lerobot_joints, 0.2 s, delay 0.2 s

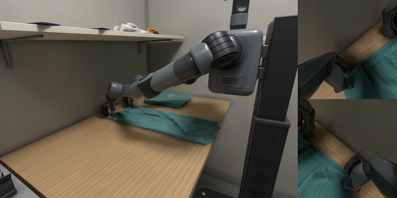R joints 50 11 -36 48 19 -57 37, 740 -104 818, -8 0 -100, 100 -1 -8, 29, tips 17 24 124, 26 69 125, 6 69 125, -15 70 121. L joints 58 18 -59 46 39 -50 43, 749 95 818, -8 0 -100, -100 4 8, 30, tips 17 -23 124, 26 -70 125, 6 -69 125, -15 -69 121. Torso joints 678. Base. Camera -8 833 1251, 49 -82 -31, -86 -51 -3
{"right_j1.pos": 49.8, "right_j2.pos": 11.1, "right_j3.pos": -35.9, "right_j4.pos": 47.7, "right_j5.pos": 19.1, "right_j6.pos": -57.0, "right_j7.pos": 37.0, "right_grip.pos": 30, "right_thumb_x.pos": 16.8, "right_thumb_y.pos": 23.8, "right_thumb_z.pos": 123.9, "right_index_x.pos": 25.6, "right_index_y.pos": 69.5, "right_index_z.pos": 124.8, "right_middle_x.pos": 5.6, "right_middle_y.pos": 68.6, "right_middle_z.pos": 125.0, "right_ring_x.pos": -14.6, "right_ring_y.pos": 69.7, "right_ring_z.pos": 120.9, "left_j1.pos": 58.0, "left_j2.pos": 18.1, "left_j3.pos": -59.2, "left_j4.pos": 46.1, "left_j5.pos": 38.9, "left_j6.pos": -50.2, "left_j7.pos": 43.4, "left_grip.pos": 31, "left_thumb_x.pos": 16.8, "left_thumb_y.pos": -23.0, "left_thumb_z.pos": 123.9, "left_index_x.pos": 25.6, "left_index_y.pos": -70.2, "left_index_z.pos": 124.5, "left_middle_x.pos": 5.6, "left_middle_y.pos": -69.0, "left_middle_z.pos": 124.7, "left_ring_x.pos": -14.5, "left_ring_y.pos": -68.7, "left_ring_z.pos": 121.3, "t1.pos": 678.2, "forward.pos": 0.0, "left.pos": 0.0, "turn_left.pos": 0.0}

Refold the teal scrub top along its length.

{"right_j1.pos": 50.1, "right_j2.pos": 10.9, "right_j3.pos": -35.5, "right_j4.pos": 47.6, "right_j5.pos": 20.3, "right_j6.pos": -58.7, "right_j7.pos": 36.2, "right_grip.pos": 15, "right_thumb_x.pos": 17.0, "right_thumb_y.pos": 31.4, "right_thumb_z.pos": 123.9, "right_index_x.pos": 24.3, "right_index_y.pos": 61.8, "right_index_z.pos": 124.8, "right_middle_x.pos": 5.6, "right_middle_y.pos": 59.7, "right_middle_z.pos": 125.1, "right_ring_x.pos": -14.4, "right_ring_y.pos": 62.1, "right_ring_z.pos": 120.9, "left_j1.pos": 58.1, "left_j2.pos": 18.1, "left_j3.pos": -58.9, "left_j4.pos": 46.5, "left_j5.pos": 40.2, "left_j6.pos": -52.2, "left_j7.pos": 42.4, "left_grip.pos": 17, "left_thumb_x.pos": 16.7, "left_thumb_y.pos": -31.0, "left_thumb_z.pos": 123.9, "left_index_x.pos": 25.5, "left_index_y.pos": -65.0, "left_index_z.pos": 124.5, "left_middle_x.pos": 5.6, "left_middle_y.pos": -61.3, "left_middle_z.pos": 124.7, "left_ring_x.pos": -13.2, "left_ring_y.pos": -59.5, "left_ring_z.pos": 121.3, "t1.pos": 677.9, "forward.pos": 0.1, "left.pos": 0.0, "turn_left.pos": 0.0}
